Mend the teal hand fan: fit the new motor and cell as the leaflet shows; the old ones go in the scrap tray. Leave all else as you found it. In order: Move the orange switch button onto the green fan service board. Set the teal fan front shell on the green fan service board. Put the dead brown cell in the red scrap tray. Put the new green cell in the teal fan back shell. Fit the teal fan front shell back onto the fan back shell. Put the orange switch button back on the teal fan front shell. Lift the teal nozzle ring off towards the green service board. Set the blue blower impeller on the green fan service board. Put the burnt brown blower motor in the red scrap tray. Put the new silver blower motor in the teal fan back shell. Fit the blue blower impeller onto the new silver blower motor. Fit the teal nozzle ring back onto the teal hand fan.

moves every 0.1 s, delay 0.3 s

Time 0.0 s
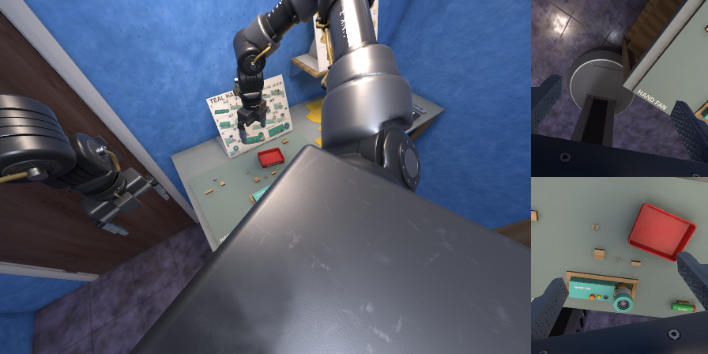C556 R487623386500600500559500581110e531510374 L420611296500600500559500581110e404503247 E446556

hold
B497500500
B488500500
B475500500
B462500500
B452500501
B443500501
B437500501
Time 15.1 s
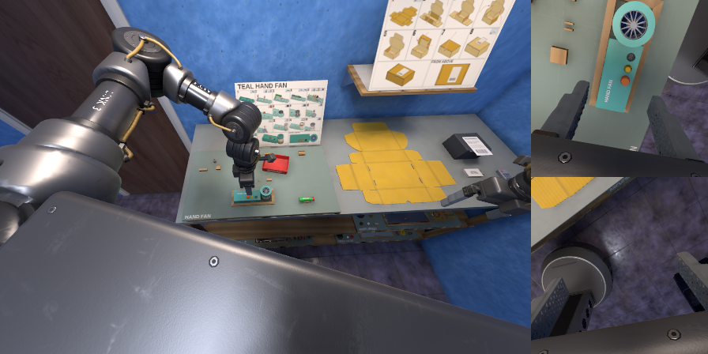C559 R645621294498600504595504469110e647510242 L483649330500600500506500400060e434549350 E515559

R509511476507505507500e512521455
R504516477507505508500e510525457
R498521480508504510500
R489525485509503512500
R480530490510501513500e507548461
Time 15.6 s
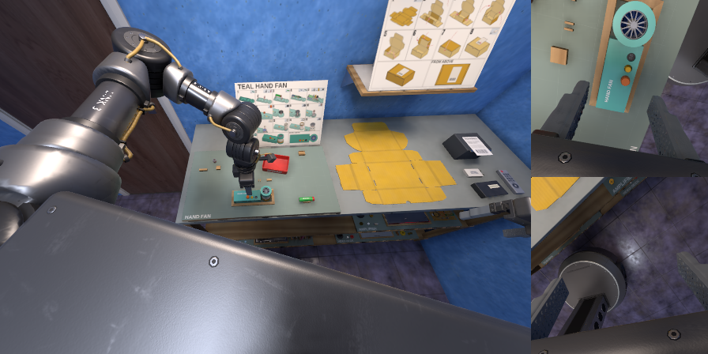C559 R651624282488598515591516462110e653519220 L483649330500600500506500400060e434549350 E515559

R469533497511499514500e504556468
R458535506512497515500e502561476
R447535516513495516500
R437531525514493516500e495569495
R427526534515490516500e492569508
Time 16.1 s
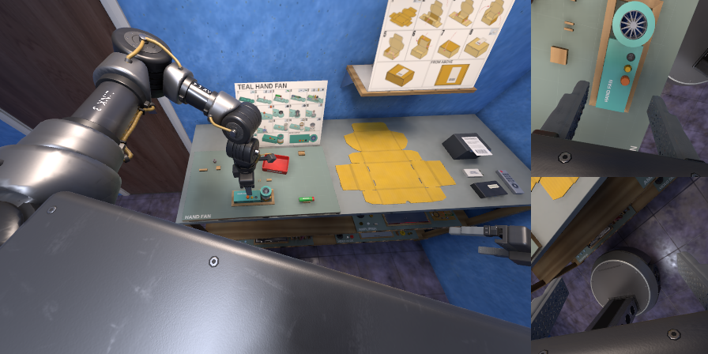C559 R642639277468589531583543465110e656545203 L483649330500600500506500400060e434550350 E515559

R418518543516487516500e489567522
R412513546517485515500e485567533
R412507548517484512500e483558543
R411504548517483509500e480551553
R413499547517481505500e478541561
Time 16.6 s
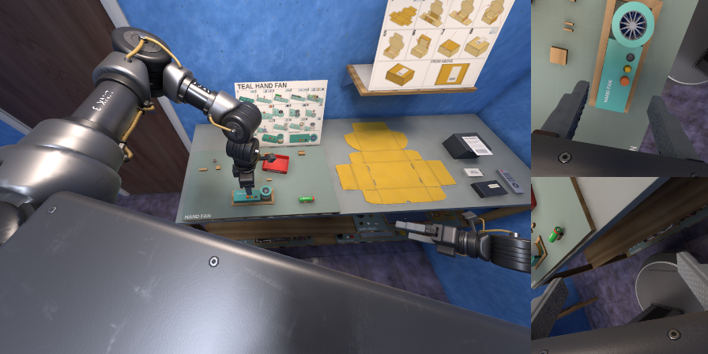C559 R606652293438566543570571493110e651580209 L483649330500600500506500400060e434549350 E515559

R414496544517480502500e475532567
R416491539517479500500e473522570
R416488534517478499500e470512573
R421486528517478497500e469502573
R424486522518477495500e467493572
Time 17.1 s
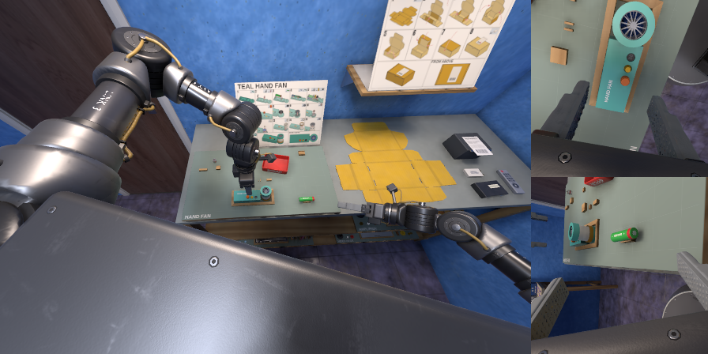C559 R561653316418545535557574537110e639600240 L483649330500600500506500400060e434549350 E515559

R431486517518478493500e467486567
R438487512518478491500e466479563
R447489508517479490500e466474557
R455492506517480490500e466471551
R461494504516481490500e467469545
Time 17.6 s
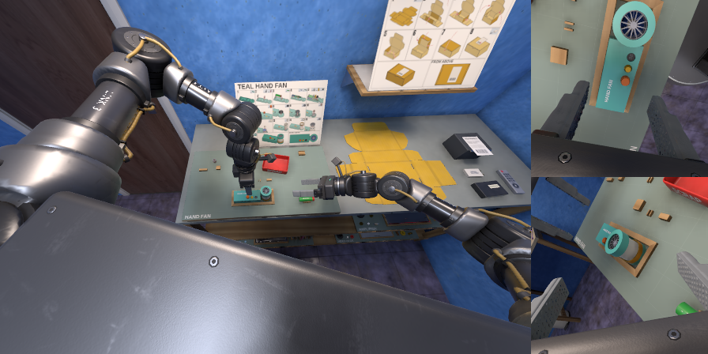C559 R522646329411544514538552576110e622596276 L483649330500600500506500400060e434549350 E515559

R468496503515482490500e468468539
R475497503514484490500e470469533
R481499504513486490500e473471526
R485500503512488491500e476472522
R489500503510490492500e478476518
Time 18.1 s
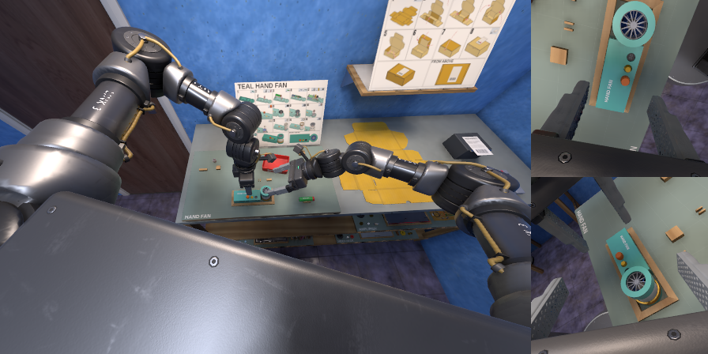C559 R502643331418557499514522596110e606581298 L483649330500600500506500400060e434549350 E515559

R493500503508492493500e483481513
R495500503506493495500e487484509
R497500502505495496500
hold
hold
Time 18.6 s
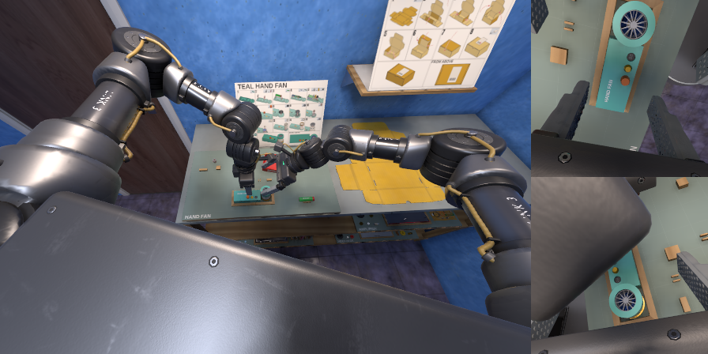C559 R495643333427569496497503600110e595570306 L483649330500600500506500400060e434549350 E515559

R500500500500500500500
hold
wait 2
R494508496500500500460
R489519492500500500460 L499501499500500500463
R486535490500500500460 L497509496
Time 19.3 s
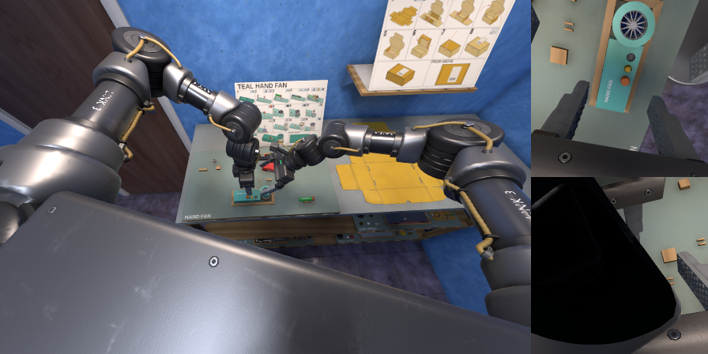C559 R495643334429571496494500600110e594568307 L483649330500600500506500400060e434549350 E515559

R487545491500500500460 L494521493
R491545494500501500472 L493536492500501500500
R496538498e487523495 L493545493
R500530500 L496536495
R501524500 L499520498
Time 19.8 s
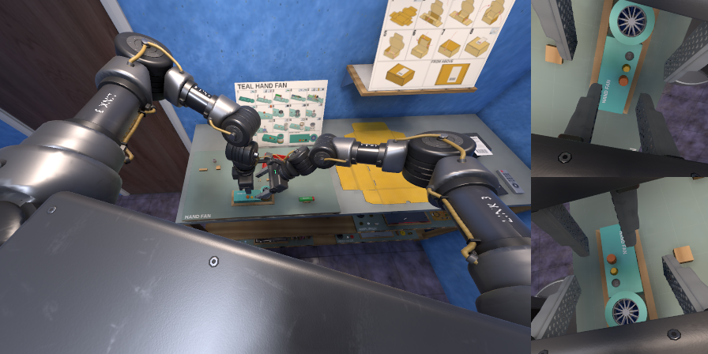C559 R489658330429571495494500600069e587581306 L482654328500600500506500400023e434556349 E515559

R501516500 L500510499
R500510499 L500507500
hold
R500502500 L500501500
hold
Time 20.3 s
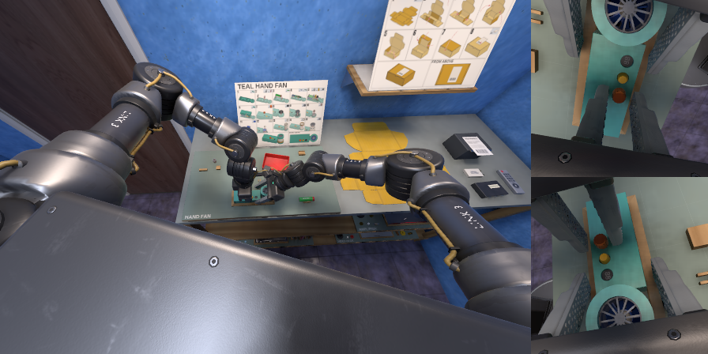C559 R489671330429571496495500600062e583588304 L480668326500600500505500400023e433566348 E515559

R501500500500500500475 L501500500500500500477
hold
hold
hold
hold
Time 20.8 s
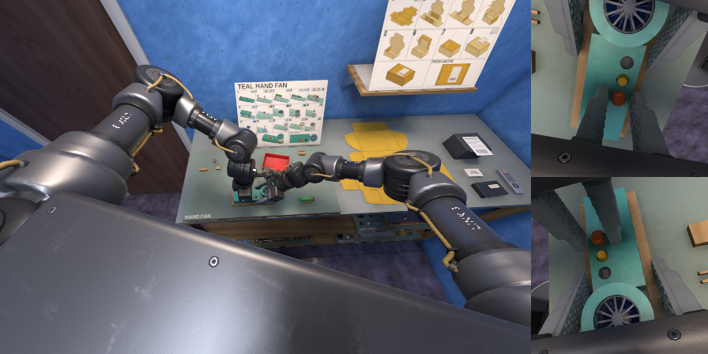C559 R489671330429571496495500600062e583588304 L480668327500600500505500400016e434566348 E515559

L500500499
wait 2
R500504500 L500500500
R501508500 L500500501
R501513500 L500497501
R502516500 L500493501
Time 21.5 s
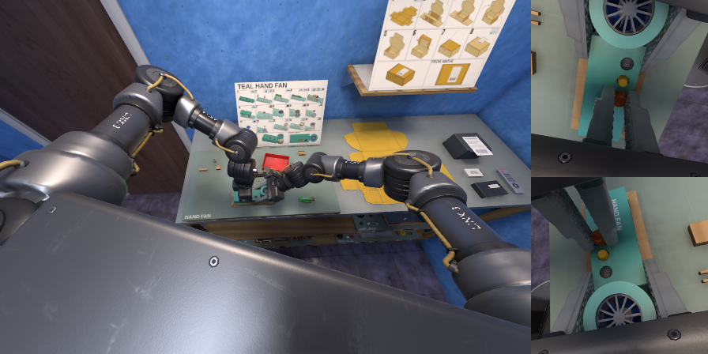C559 R489672330429570496494500600047e583588304 L480668327500600500505500400012e433566348 E515559

R502517500 L500491502
L499493503
L499496503
hold
L500500503
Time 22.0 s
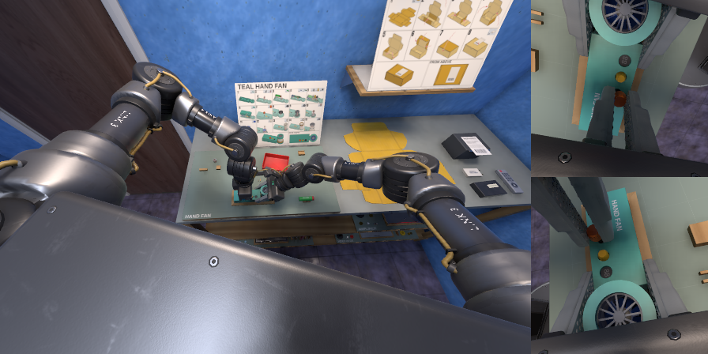C559 R489672331428569496494500600047e583589305 L480666328500600500505500400012e433564350 E515559

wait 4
L500501504
L500501505
hold
hold
hold
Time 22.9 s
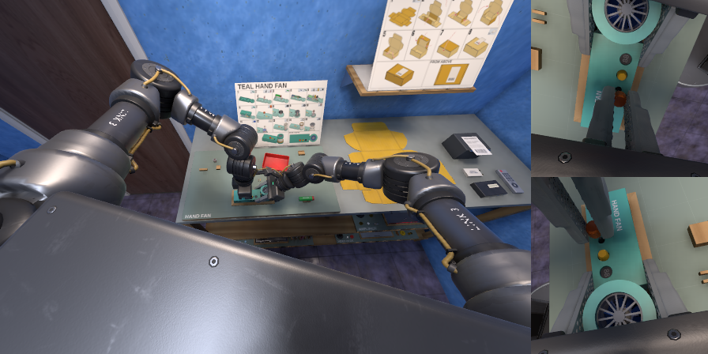C559 R489672331428569496494500600047e583589304 L480665328500600500505500400012e433563350 E515559

R501509500 L499499503
R500501500500500497513 L498496503
R500500500 L491492501
R500500500 L481490499
R500500500 L468497496e469493498
R499498499 L459507495
R501494500 L457519495
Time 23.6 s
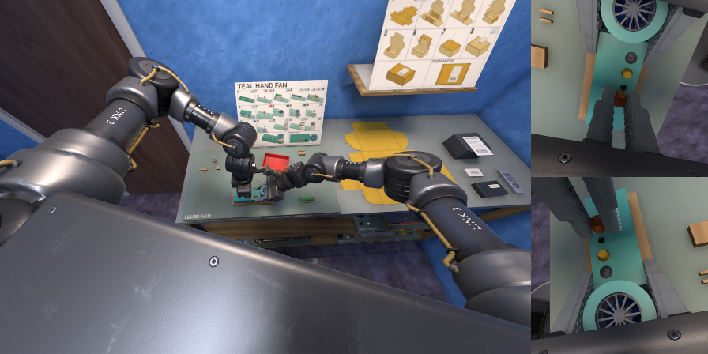C559 R489671330429570496494500600054e583588303 L478662327500600500505500400012e429561348 E515559

R503487500 L462526497
R507475501 L474527498
R510466501e518475505 L487523499
R510469500e515477505 L496517499
R507479499e510484503 L499510499
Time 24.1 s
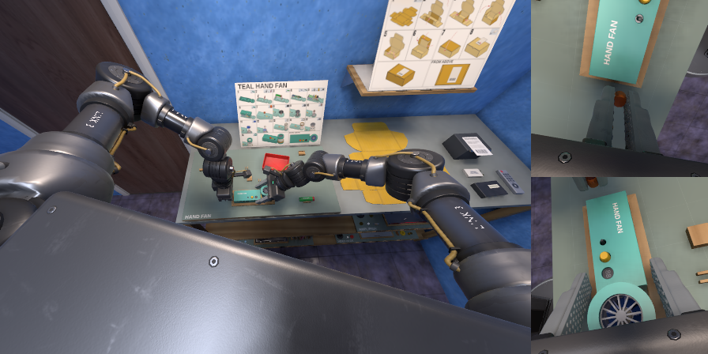C559 R490668330430571496494500600060e587585304 L459670326500600500505500400012e411566344 E515559

R503490500 L500505500
hold
R499500500
R500501499500500500460 L500500500500500500511
R500500499500500500460
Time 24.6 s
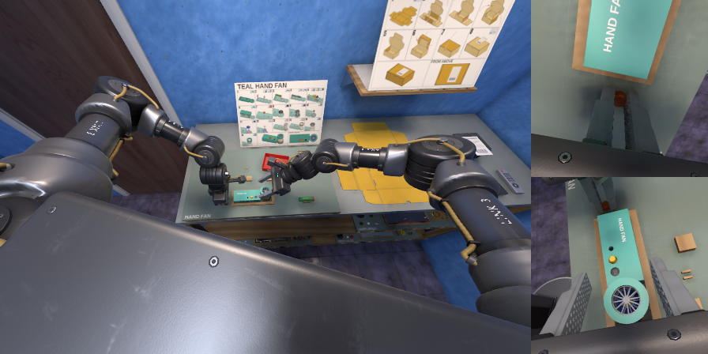C559 R493656330430571496494500600060e591577306 L457676326500600500505500400012e410570343 E515559

R500500500500500500460
R500500500500500501460
R500500500500500500470
hold
R500500500500500500500
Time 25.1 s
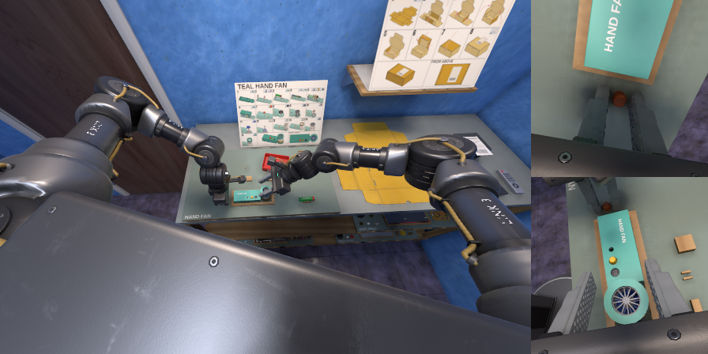C559 R493656330430571496494500600036e591578306 L457676326500600500505500400023e410570343 E515559

hold
R500501500
R500504500
R500508500
R501511500
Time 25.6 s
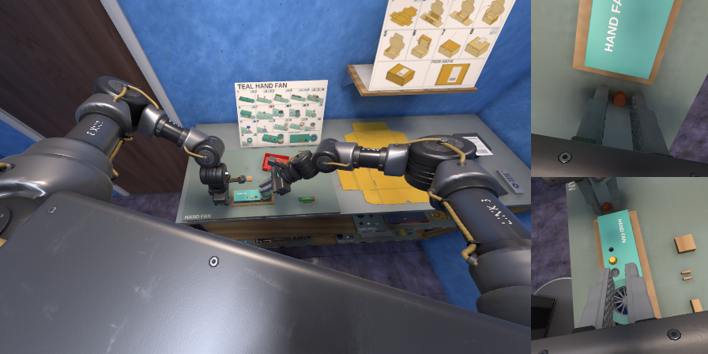C559 R493657330429571496494500600013e591578306 L457676326500600500505500400023e410570343 E515559

R501513500
R502516499
R503520499
R504521499
hold
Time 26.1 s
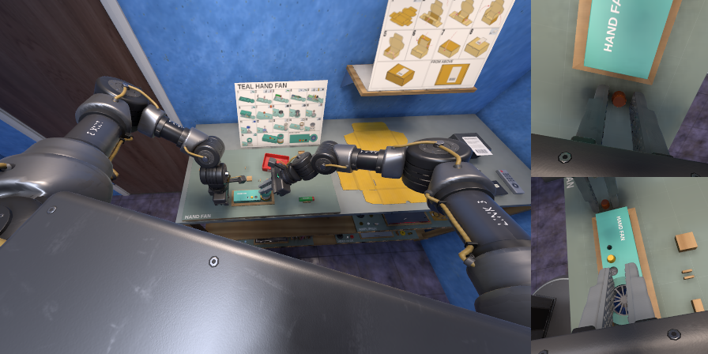C559 R493659331428570497494499600013e590580306 L457676326500600500505500400023e410570344 E515559

hold
R500502503500500500500
hold
R498502503500500499500
hold
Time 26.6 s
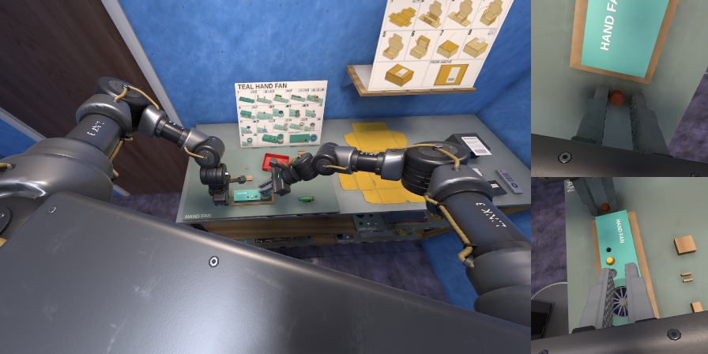C559 R493659332427568497494499600013e592581305 L457676326500600500505500400023e410570344 E515559

hold
R501499498 L500493499
R501497499 L502486500500500500518
R502497497499500497500 L510476502
R502499495499500495500 L520472503500500500535
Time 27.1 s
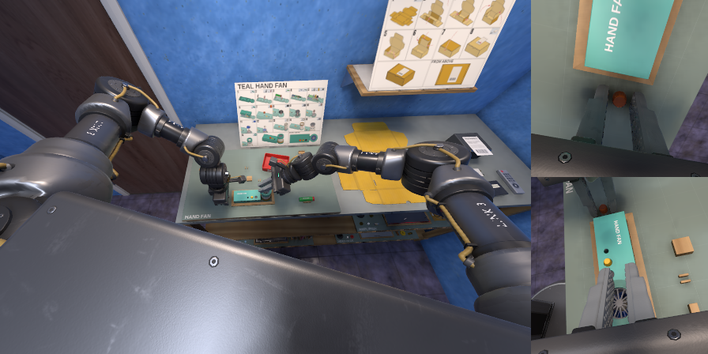C559 R493658332427568497494499600013e591581305 L457675326500600500505500400023e410569343 E515559

R501500495500500496500 L533475504
R501500497500500498500 L542482505
L547491506e548493509
L547499507e548497506
L536508505
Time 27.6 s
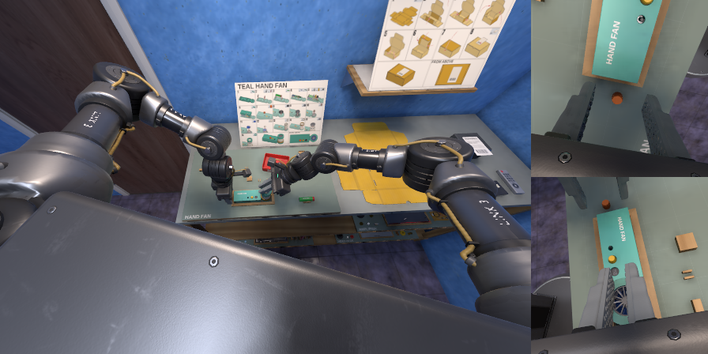C559 R493658330430572496494500600013e591579306 L467664327500600500505500400058e421562347 E515559

L523513503
L511511501
L503506501
hold
hold
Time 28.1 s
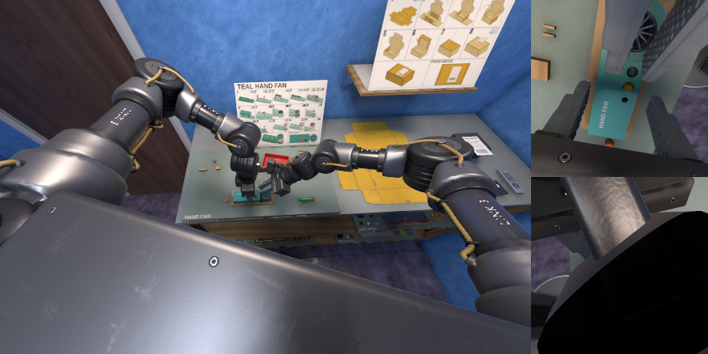C559 R493658330430572496494500600013e590579305 L484666329500600500505500400058e437564348 E515559

hold
hold
hold
L500499498
L500499497
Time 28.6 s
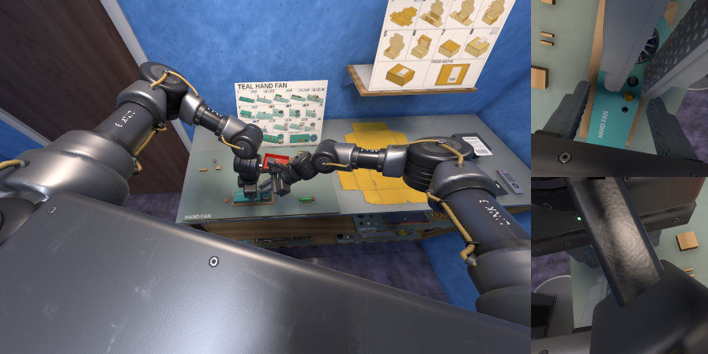C559 R493658330430572496494500600013e591579305 L485667330500600500505500400058e437564348 E515559

L500499497
hold
hold
L500500500500499500500
hold
